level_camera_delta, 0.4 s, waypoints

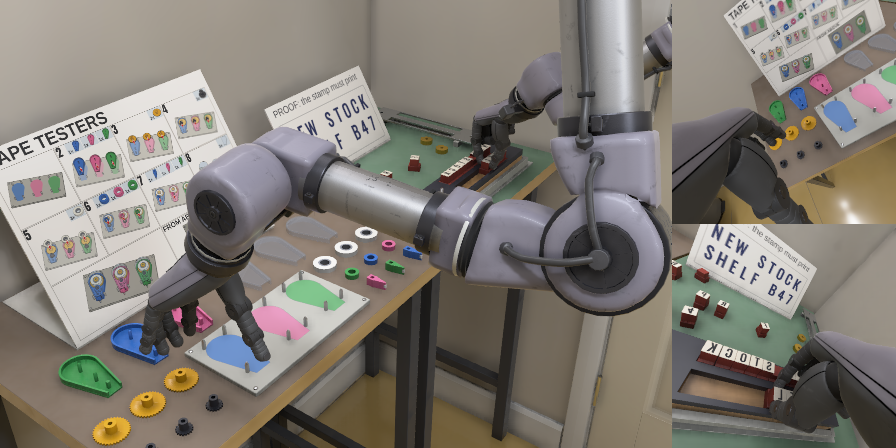R 276 652 1329, -3 100 2, -54 -3 84, 4, tips 15 32 124, 21 58 126, 5 44 63, -12 42 56, -28 40 51. L -140 541 662, 18 98 -8, 83 -19 -53, 96, tips 15 12 123, 26 -105 124, 5 -106 125, -16 -106 122, -40 -102 103. Base. Camera 708, -1 51 86, 100 2 0

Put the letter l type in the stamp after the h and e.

R502499501500500500502t500499500i500501500m500500500r500500500l500499500 L500500500 B500500500
